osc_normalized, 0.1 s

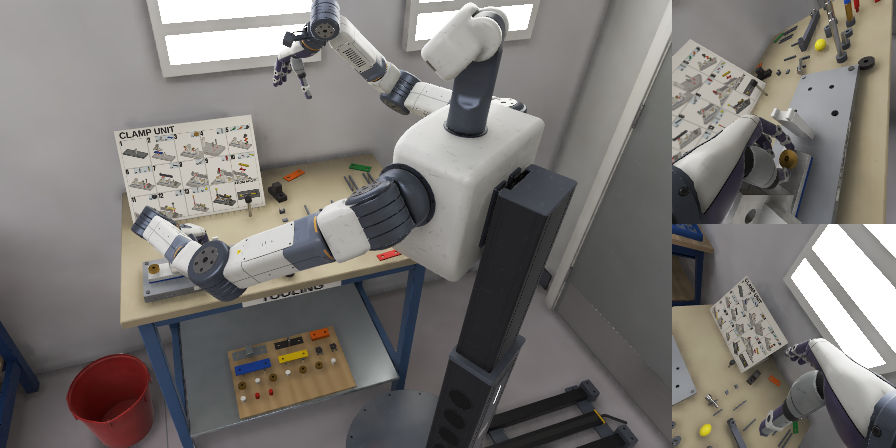R 591 -73 462, 0 0 -100, 100 0 0, 96, tips 15 -12 123, 21 106 124, 4 106 125, -13 107 122, -28 104 102. L 633 273 59, 0 -2 -100, -27 96 -2, 8, tips 4 -30 124, 26 -62 126, 7 -44 69, -10 -42 62, -22 -40 56. Base. Camera -319 777 1015, 51 -58 -63, -74 -67 2

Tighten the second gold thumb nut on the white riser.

[0.000, 0.000, 0.000, 0.000, 0.000, 0.000, -1.00, 0.000, 0.000, 0.000, 0.000, 0.000, 0.000, 0.000, 0.000, 0.000, 0.000, 0.000, 0.000, 0.000, 0.000, 0.000, 0.000, 0.000, 0.000, 0.000, 0.000, 0.000, 1.00, -0.049, 0.075, 0.018, 0.036, -0.069, 0.024, 0.000, 0.000, 0.000, 0.000, 0.000, 0.000, 0.000, 0.000, 0.000, 0.000, 0.000, 0.000]
